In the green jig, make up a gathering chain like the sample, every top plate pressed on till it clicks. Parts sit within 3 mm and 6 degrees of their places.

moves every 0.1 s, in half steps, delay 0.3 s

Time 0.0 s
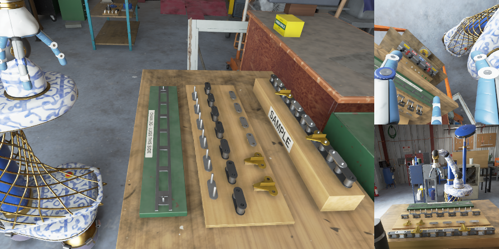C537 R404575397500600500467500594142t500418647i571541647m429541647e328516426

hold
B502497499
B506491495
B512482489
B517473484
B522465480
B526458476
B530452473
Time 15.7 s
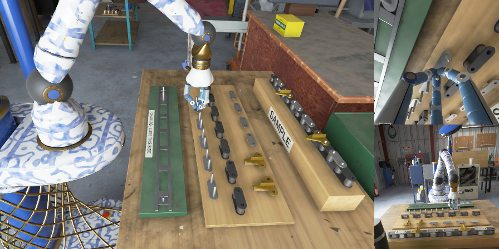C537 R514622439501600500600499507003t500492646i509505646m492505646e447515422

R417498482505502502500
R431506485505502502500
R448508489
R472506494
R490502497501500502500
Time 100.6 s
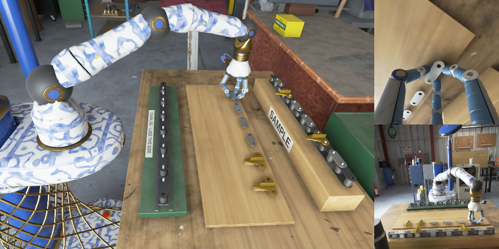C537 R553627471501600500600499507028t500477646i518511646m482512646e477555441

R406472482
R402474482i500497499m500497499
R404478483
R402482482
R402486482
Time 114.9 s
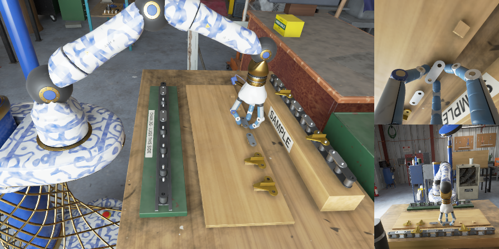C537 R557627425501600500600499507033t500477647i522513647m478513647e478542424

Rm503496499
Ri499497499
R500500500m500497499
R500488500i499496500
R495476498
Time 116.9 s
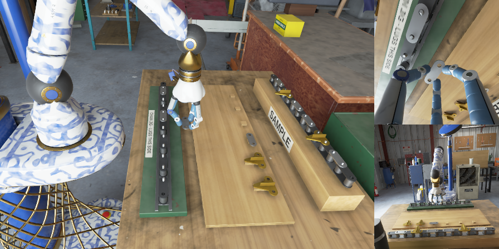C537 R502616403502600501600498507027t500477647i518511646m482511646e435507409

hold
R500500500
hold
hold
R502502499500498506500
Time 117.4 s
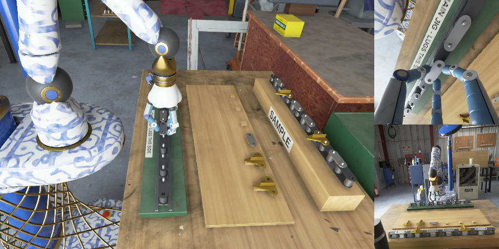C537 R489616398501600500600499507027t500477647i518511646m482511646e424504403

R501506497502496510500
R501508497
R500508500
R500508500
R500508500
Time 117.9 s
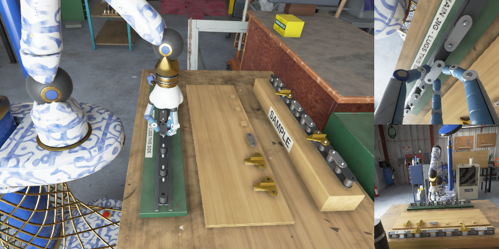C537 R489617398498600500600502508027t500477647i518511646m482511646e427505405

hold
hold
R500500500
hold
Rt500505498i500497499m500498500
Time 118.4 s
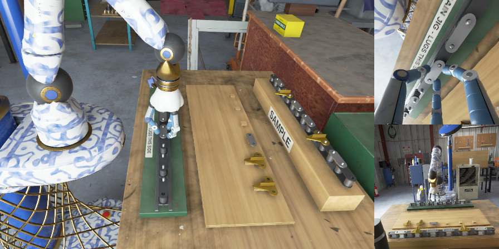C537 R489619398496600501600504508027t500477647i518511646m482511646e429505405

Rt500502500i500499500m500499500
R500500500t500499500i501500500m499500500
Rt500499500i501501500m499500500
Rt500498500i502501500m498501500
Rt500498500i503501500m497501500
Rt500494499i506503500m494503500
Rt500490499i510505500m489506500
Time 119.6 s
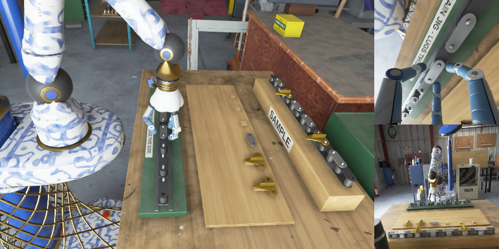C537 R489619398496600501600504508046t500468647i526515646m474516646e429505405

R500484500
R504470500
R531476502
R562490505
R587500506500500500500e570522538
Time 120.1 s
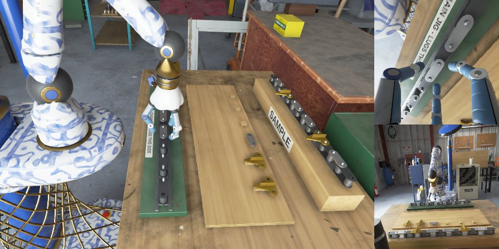C537 R489618398496600501600504508056t500464647i531518646m469518646e428505405

R595502506
R596504508498500496500
R601506509
R601510509500502496500
R598512507
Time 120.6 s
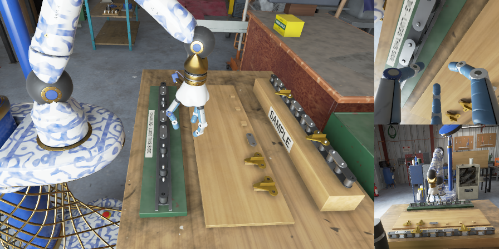C537 R509615399496600501600504508056t500464647i531518646m469518646e441510411

R598514507500500496500
R600516507
R600520507500500496500
R595522506500500494500
R580520506
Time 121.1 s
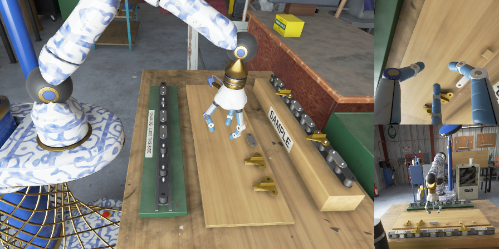C537 R533617400497600500600503507056t500464647i531518646m469518646e462522416

R562516505500502496500
R535508501
hold
hold
hold
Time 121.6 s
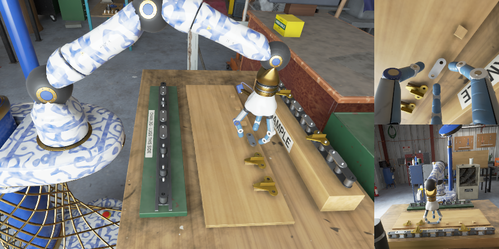C537 R558623402499600500600501507056t500464647i531518646m469518646e479540414

R502516499t500503500i498499500m502499500
R502530499t500509500i493496500m507496500
R500526500t500513500i490494500m510494500
R500512500t500513500i490494500m510494500
R500504500t500506500i491495500m509495500
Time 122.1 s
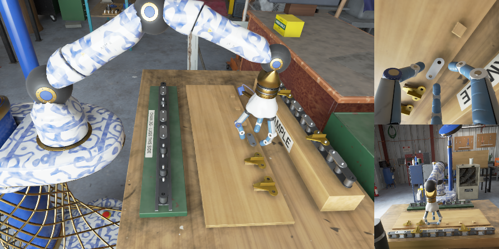C537 R558624402500600500600500507055t500464647i531518646m469518646e480541414

R500502500t500505500i496498500m504498500
Rt500503499i498499499m502498499
Rt500505498i498498498m503497498
hold
Rt500507498i497496499m504495498
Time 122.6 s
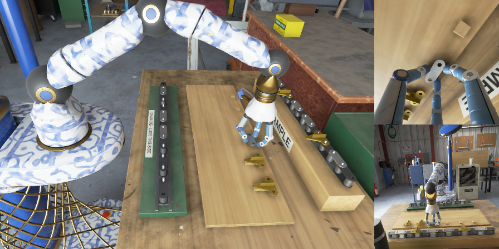C537 R558627402500600500600500507030t500477647i519512647m480512647e481542414

R500500500
R501490502e497498508
R497478499
R475470482
R451470464
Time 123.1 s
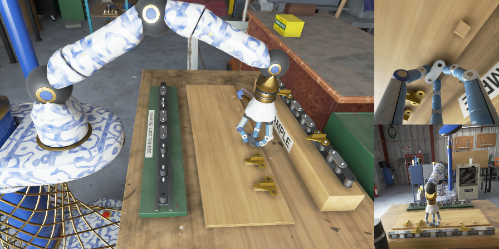C537 R558627402500600500600500507028t500478647i518511646m481512646e481542414

R435470453i499496499m501496500
R426470446
R421472444
R421474444
R418480443
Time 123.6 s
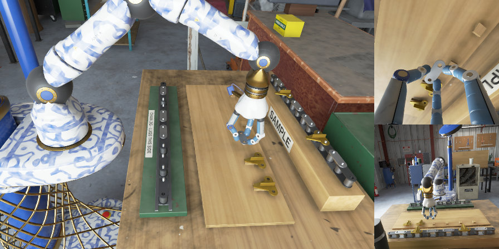C537 R547620394501600500600499507027t500478647i518512646m482511646e473532413

R418484443
R417488441
R419492440
R419496440
R417500441
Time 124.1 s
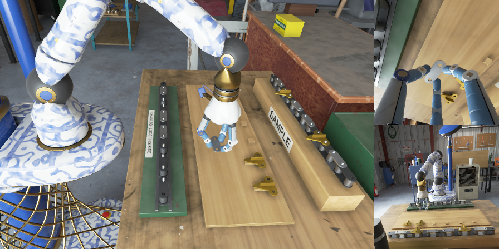C537 R524614379501600500600499507027t500478647i518512646m482511647e457517407

R417506441
R420510442
R432510450
R449508465
R473506481
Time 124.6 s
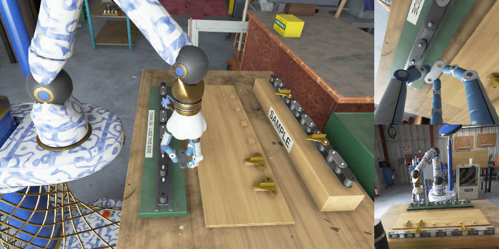C537 R501615363501600500600499507027t500478647i518512646m482511647e443510401

hold
hold
hold
R500502500497498503500
R500506500495496504500e513504512
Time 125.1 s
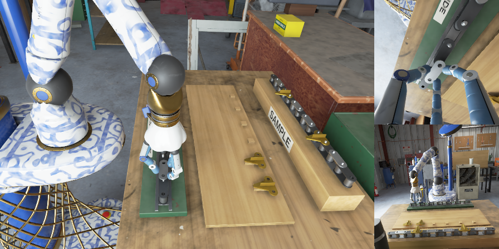C537 R492617357501600500600499507027t500478647i518512646m482511647e438508398

R502508499497498503500
R500508500
R499508498498500501500
R500506500
R500504500
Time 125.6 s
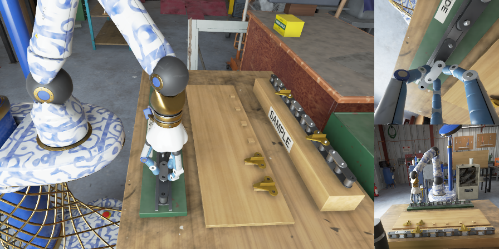C537 R492618357498600498600502508027t500478647i518512646m482511647e441509399

hold
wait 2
Rt500504499i502497500m498498500
Rt500490503i515505505m485506504
Rt500469506i530515506m469516505
Rt500447500i539523503m457525501
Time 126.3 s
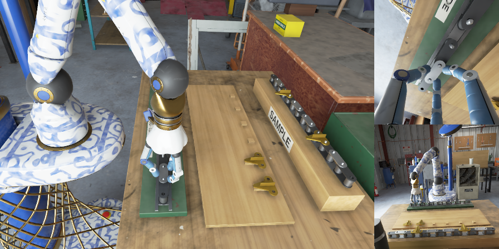C537 R492619356498600497600502508027t500478647i518512646m482511647e442509399

Rt500459498i536522497m463523497
Rt500473495i527517494m474516495
Rt500487496
Rt500492497
Rt500495498m498501499
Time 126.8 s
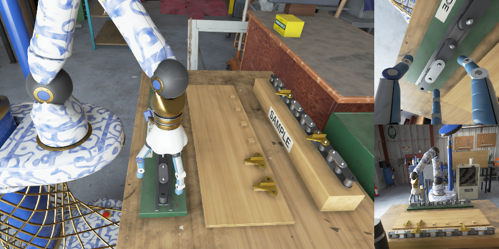C537 R492619356498600497600502508116t500431651i555531652m443533651e442509399

Rt500499499
R500490500t500513500i495497500m505497500
R500474500i490494499m510494499
R500472500t500512500
Rt500507499i491495499m508495499
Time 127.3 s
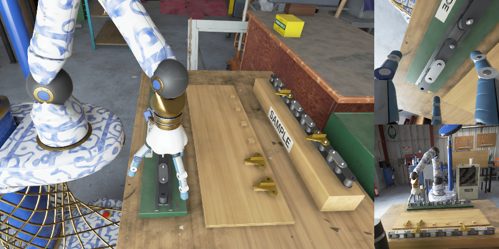C537 R492619356498600497600502508142t500418646i570541647m430541647e442509399

Rt500505500i490494500m509495500
Rt500504500i489494500m511494500
Rt500505500i489494500m511494500
Rt500506500i489494500m510494500
R513498501502496499500t500507500i489494500m511494500
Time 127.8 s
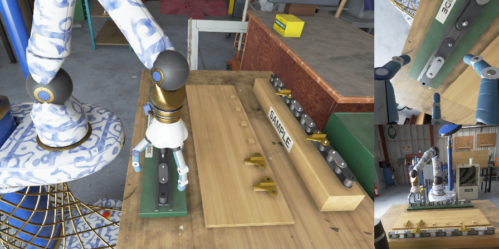C537 R492615356498600497600502508118t500434647i558534646m441534646e439508399

R535498501502492499500t500508500i489494497m511494498
R554498500500488500500t500508500i490494493m510494494
R565498500500486500500t500509500i490494489m510494490
R571500499502484499500t500509500i489494489m511493488
R573502498501484497500t500511495i490494493m510494492
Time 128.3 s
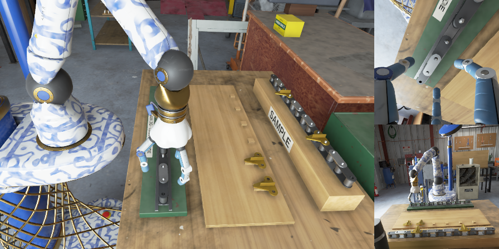C537 R496615356498600498599502511084t500444647i540523646m459524646e442509399

R571502499501484497500t500512491i490494497m510494496
R572502501501484497500t500512488i492495499m509495499
R572504501501484497500t500512490m505497499
R572504501501484497500t500509494i496498499m505498499
R573506498501484497500t500507498
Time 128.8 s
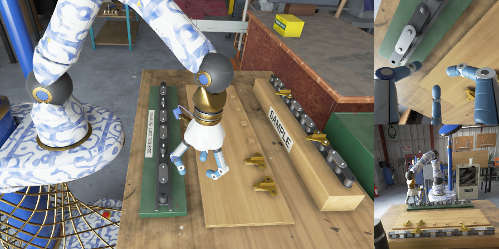C537 R515614356498600498597502526048t500460642i524514633m475514633e456516399

R573506498501484497500t500505500m502499500
R571508499501486497500t500505500
R569510500499486498500t500506500
R571510499499484498500t500503499i498498499m502498499
R571510499501484497500t500502500i500499500m500499500
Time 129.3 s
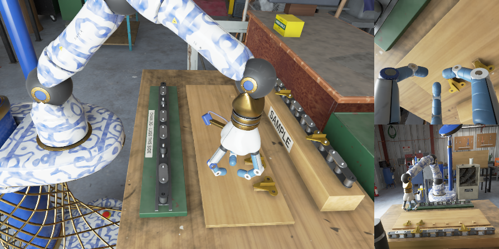C537 R535616355499600499592501540028t500474633i518510632m483511632e469527395

R564512498501486497500t500501499i498499499m502499499
R554510500501488497500t500501500i500501500m499501500
R534506499501492497500
R514502498i501500501
Ri501500501
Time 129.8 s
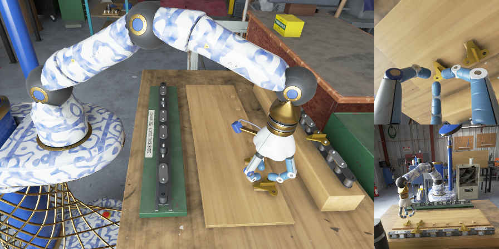C537 R552618355499600499585501552023t500479632i517509632m483509632e482543389

hold
hold
R501530502t500505500i496498500m504498500
R499558503499500498500
R501546502i496497500m504498500
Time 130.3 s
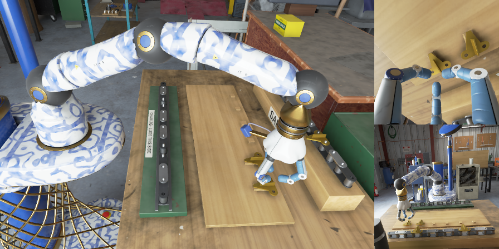C537 R559619355500600500583500556024t500480632i517510633m482510632e484549387

R500518500t500504500i496497500m504498500
Ri496497500m504498500
R500500500t500504500i495498500m504498500
Rt500504500i495498500m504497500
Rt500504500i495498500m504497500
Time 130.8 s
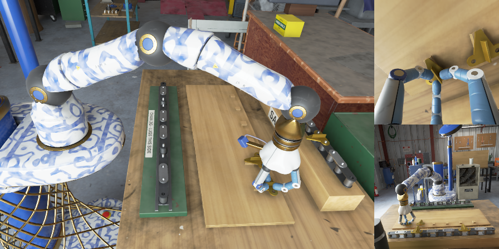C537 R559628355501600500583500556014t500485632i513507633m487508632e485550388

Rt500505500i500500499m499500500
Rt500505500m499501500
Rt500501499i497498498m502500499
Rt500501498i494496497m505498498
Rt500502497i492495495m507496496
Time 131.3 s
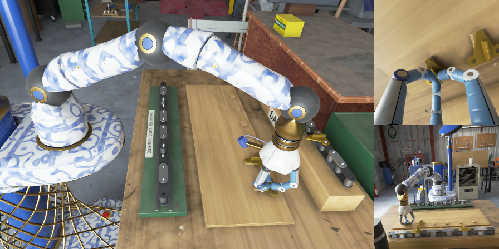C537 R559628355501600500583500556005t500490633i509506634m491505633e485550388

hold
R500498500i494496496m505499497
R500492500
R494484502
R469476508e479458524
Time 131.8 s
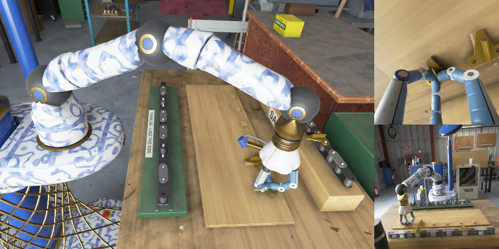C537 R559628355501600500583500556002t500491633i509506633m492503632e485550388

R438474517
R415470524498500501500
R403470527
R399474528499498503500i494495496m505501498
R397476529
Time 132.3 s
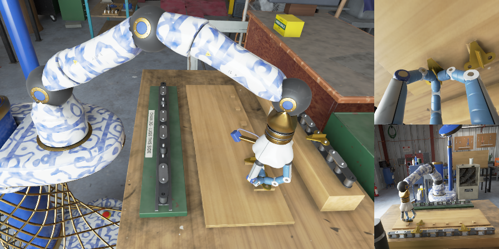C537 R554625357501600500583499556002t500491633i509506633m492503632e480541392

R397480527499500503500
R395484528499500503500
R395490528
R397494529499498503500
R397496527
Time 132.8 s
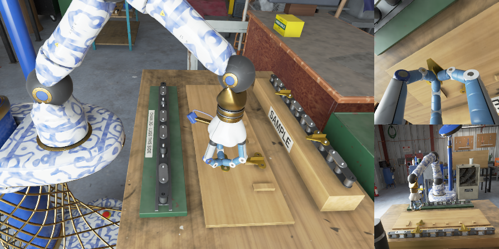C537 R525618365502600498583499556002t500491633i509505633m493503632e459519400

R397500527497500503500
R414504522
R434504518
R465502510
R488500503
